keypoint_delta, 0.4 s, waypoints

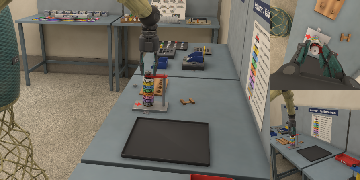R 57 413 1314, 0 100 0, 100 0 -8, 40. Base. Camera 591, 0 36 93, 100 1 0

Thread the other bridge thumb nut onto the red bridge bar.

R497469512502500485500500514 B500500500
